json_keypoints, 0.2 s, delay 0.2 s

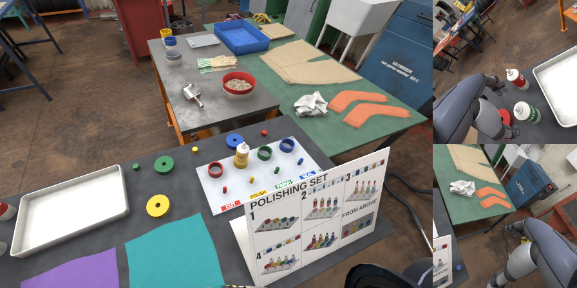R 290 -559 1262, 0 0 -100, 79 -61 0, 96, tips 15 -12 123, 21 106 124, 4 106 125, -13 107 122, -28 104 102. L 289 640 1022, 0 0 -100, -89 -46 0, 69, tips 15 -5 125, 24 -89 125, 7 -88 126, -10 -40 66, -22 -39 59. Base. Head -6 51. Camera 126 -8 1503, 62 -6 -78, -10 -99 0
{"right": {"points": [290.3, -558.8, 1382.4, 244.4, -523.8, 1262.3, 336.2, -594.6, 1262.5], "thumb": [15.0, -12.0, 123.1], "index": [21.1, 105.6, 124.2], "middle": [3.9, 106.3, 125.3], "ring": [-12.5, 106.7, 121.6], "little": [-28.1, 104.4, 102.2]}, "left": {"points": [289.7, 640.3, 1141.7, 250.0, 619.8, 1021.8, 328.7, 660.9, 1021.6], "thumb": [14.7, -4.7, 124.5], "index": [24.0, -88.7, 125.4], "middle": [6.7, -88.3, 125.6], "ring": [-9.8, -40.2, 66.2], "little": [-21.6, -38.6, 59.4]}, "base": [0.0, 0.0, 0.000], "head": [-0.100, 0.898]}

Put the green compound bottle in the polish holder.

{"right": {"points": [290.2, -558.8, 1382.3, 244.3, -523.8, 1262.2, 336.1, -594.6, 1262.5]}, "left": {"points": [290.3, 640.2, 1136.3, 250.6, 619.9, 1016.3, 329.4, 661.1, 1016.2], "thumb": [14.8, -4.8, 124.5], "index": [24.0, -88.9, 125.4], "middle": [6.7, -88.4, 125.6], "ring": [-9.9, -39.8, 66.1], "little": [-21.3, -38.4, 59.3]}}
